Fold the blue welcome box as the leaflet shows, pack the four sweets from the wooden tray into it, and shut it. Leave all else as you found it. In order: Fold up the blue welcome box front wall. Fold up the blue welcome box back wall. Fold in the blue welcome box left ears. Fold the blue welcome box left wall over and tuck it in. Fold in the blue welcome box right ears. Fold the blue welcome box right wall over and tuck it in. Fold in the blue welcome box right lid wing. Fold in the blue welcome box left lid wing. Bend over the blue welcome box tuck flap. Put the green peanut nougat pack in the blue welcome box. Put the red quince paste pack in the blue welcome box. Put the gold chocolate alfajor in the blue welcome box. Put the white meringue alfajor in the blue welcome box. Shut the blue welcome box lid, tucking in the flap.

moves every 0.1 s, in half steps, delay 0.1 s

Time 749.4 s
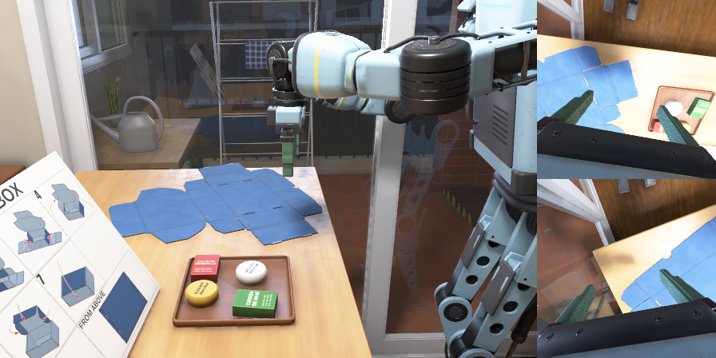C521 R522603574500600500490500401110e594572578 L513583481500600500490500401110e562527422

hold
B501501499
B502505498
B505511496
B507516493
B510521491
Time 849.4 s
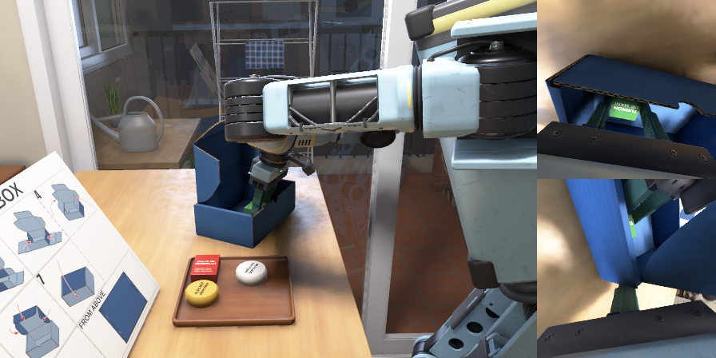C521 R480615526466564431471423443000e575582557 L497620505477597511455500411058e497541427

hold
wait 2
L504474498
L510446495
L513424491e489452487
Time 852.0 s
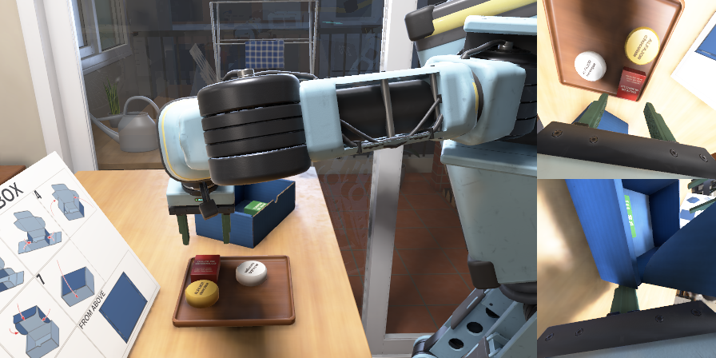C521 R480615526466564431471423443000e575582557 L473607440500597526400500498062e498530357

L500510502
hold
L500500500
L498502500
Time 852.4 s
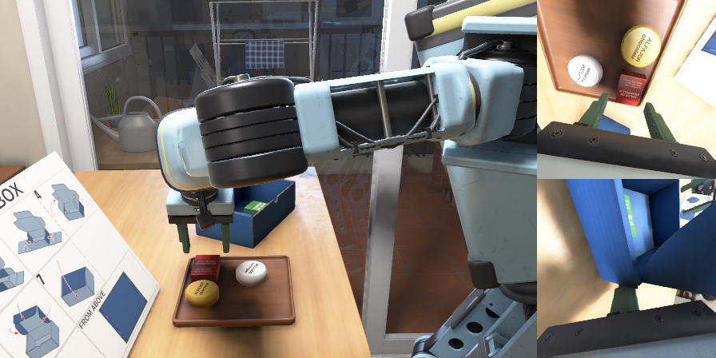C521 R480615526466564431471423443000e575582557 L473610440500597526400500499062e498530358

L498520498
L498542496500502500500
L498546498
L498534500
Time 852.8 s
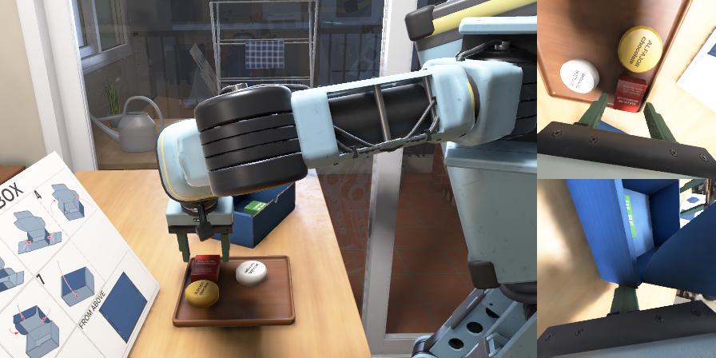C521 R480615526466564431471423443000e575582557 L473617440500597526400500500062e498533359

L500518500
hold
L500502500
L500502500500500500497
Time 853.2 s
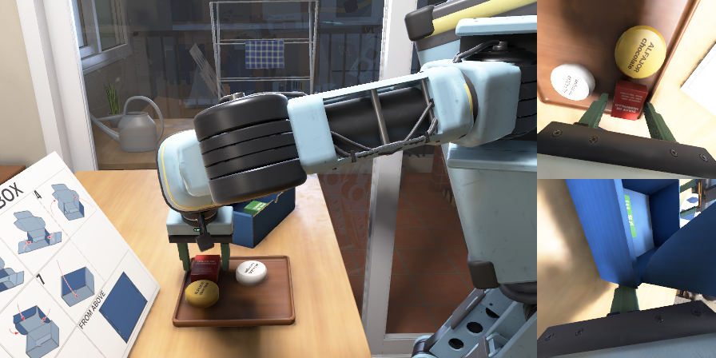C521 R480615526466564431471423443000e575582557 L473619440500597526400500500062e497534360

hold
hold
L500500500500500500497
hold
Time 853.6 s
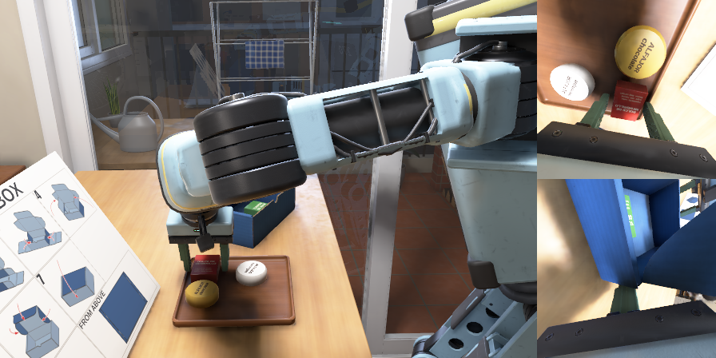C521 R480615526466564431471423443000e575582557 L473619440500597526400500500056e497534360

L500500500500500500497
hold
L500500500500500500497
hold
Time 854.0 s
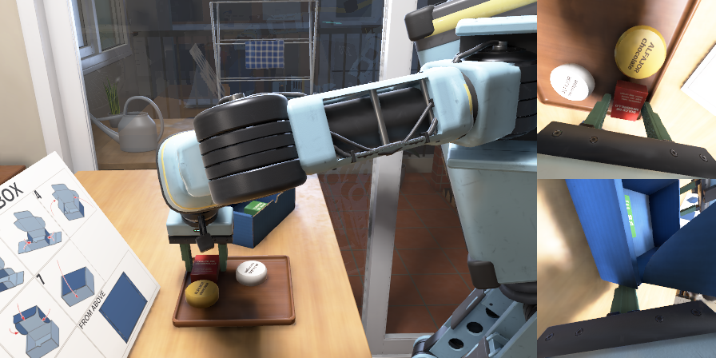C521 R480615526466564431471423443000e575582557 L473619440500597526400500500050e497534360

L500500500500500500497
hold
L500500500500500500497
hold
L500500500500500500497
L500500500500500500497
L500500500500500500497
L500500500500500500497
hold
L500500500500500500497
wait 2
L500472500
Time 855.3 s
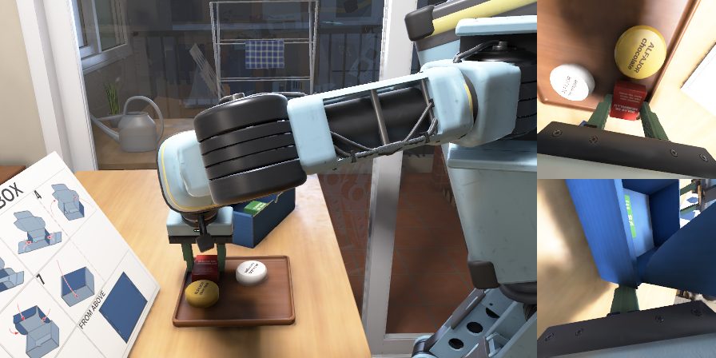C521 R480615526466564431471423443000e575582557 L473619440500597526400500500048e497534360

L502442500500498500500e503470490
L502422506500492500500e505460486
L505422510500482500500e503466492
L510444519500464500500e500476500
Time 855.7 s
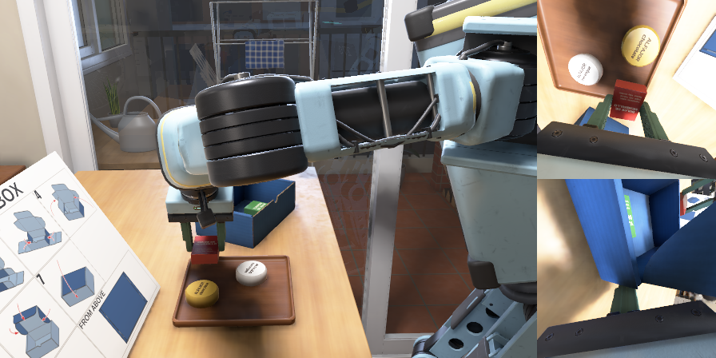C521 R480615526466564431471423443000e575582557 L473605441498597526400500493048e498527357

L512472531500448500500e493484515
L517490539500438500500e486496531
L517494541500430500500e485520535
L519496543500426500500e483536539
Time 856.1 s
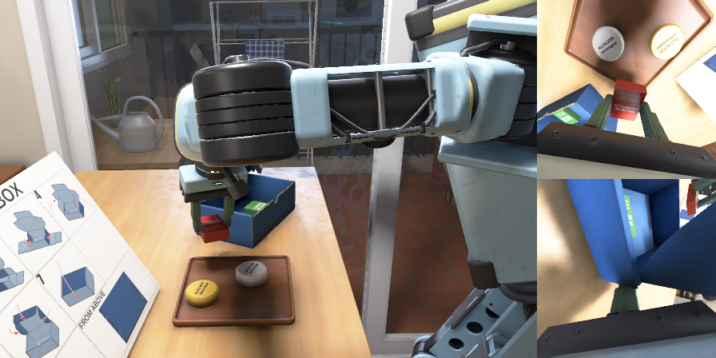C521 R480615526466564431471423443000e575582557 L476600448487597522413499451048e496527363

L519496543500424500500
L522494548502432500500
L522494554502444500500
L530498574500462500500
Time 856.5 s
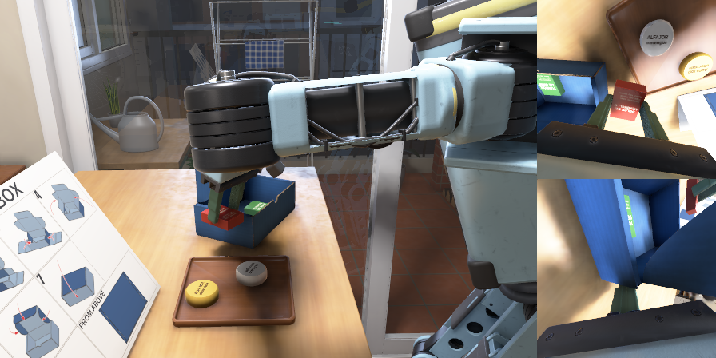C521 R480615526466564431471423443000e575582557 L481599459478597513447500415048e492531376

L540500599500482500500
L540506605500494500500e490506611
L535514594e500508598
L519540565e505524570
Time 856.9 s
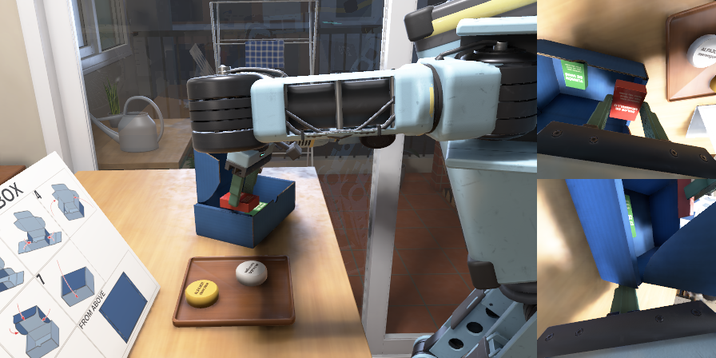C521 R480615526466564431471423443000e575582557 L489601480477597511455499411048e489533399

L501568538e507538542
L491578517
L488566507
L490546503
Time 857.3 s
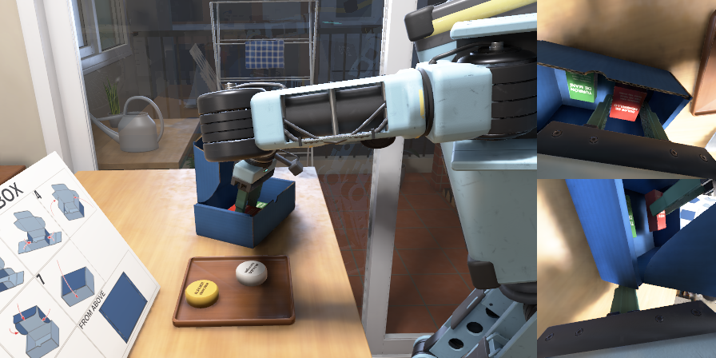C521 R480615526466564431471423443000e575582557 L488615485477597511455500411048e491542406

L496532500
L500516498
L502506498500500500510
hold
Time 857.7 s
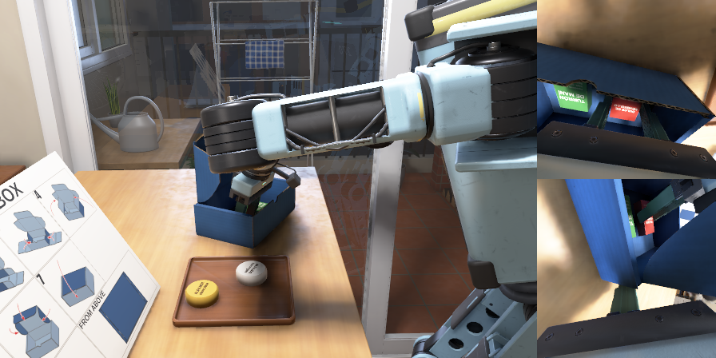C521 R480615526466564431471423443000e575582557 L488620486477597511455500411051e492544406

L500502500
hold
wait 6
L504474498
L510446495
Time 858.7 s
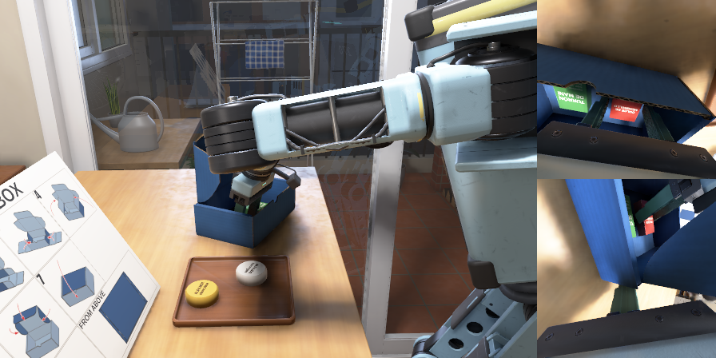C521 R480615526466564431471423443000e575582557 L488620485477597511455500411058e491544405

L511424491e491454487
L511420485e493450483
L500432468e493458464
L488456449500500500514e496472444
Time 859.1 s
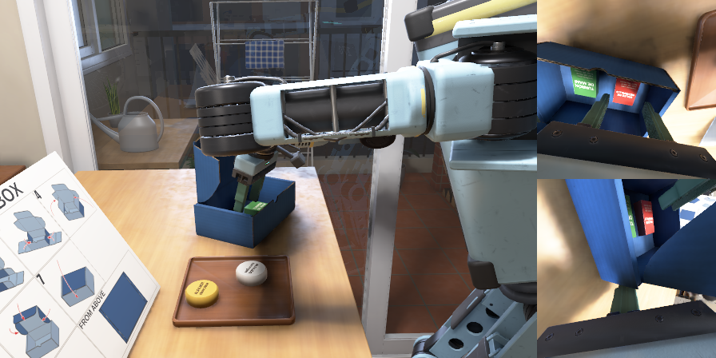C521 R480615526466564431471423443000e575582557 L490603483477597512455500411058e490534400

L472480422e498484418
L462492401e504490397
L463504386500498500500e513496385
L467506382e523498382
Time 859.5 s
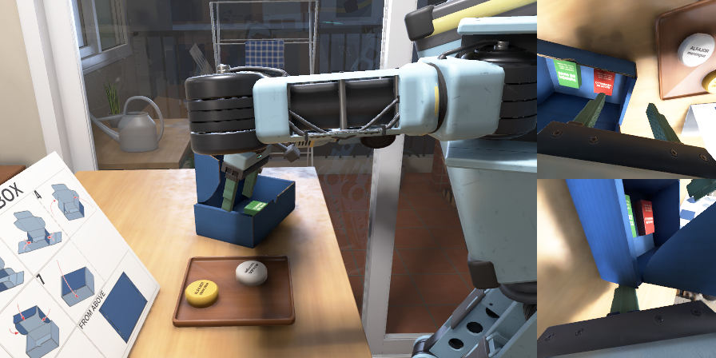C521 R480615526466564431471423443000e575582557 L484599464477596512455500411072e491532379

L475512378500498498500e535500381
L479514377500496498500e543500384
L481512381e550498394
L481516389498496500500e553502406
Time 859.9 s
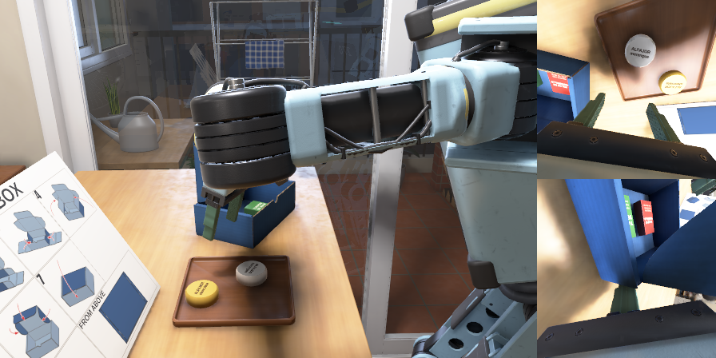C521 R480615526466564431471423443000e575583557 L478602438477597512457500410072e500532354

L481520413e545504432
L485532437e531510460
L487540467e513512483
L489538489e500512500
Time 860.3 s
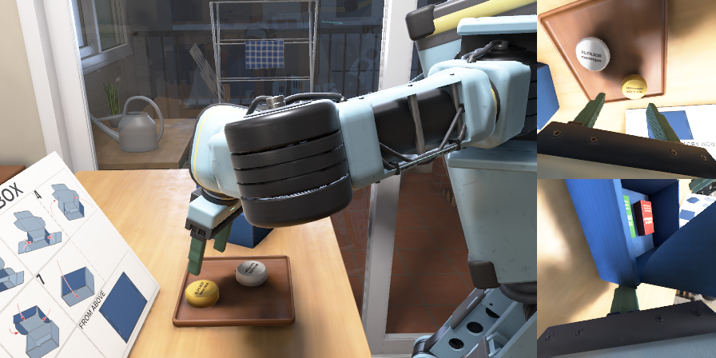C521 R480615526466564431471423443000e575582557 L475607421476597511458500409072e507533343

L494522498
L498508500
hold
hold
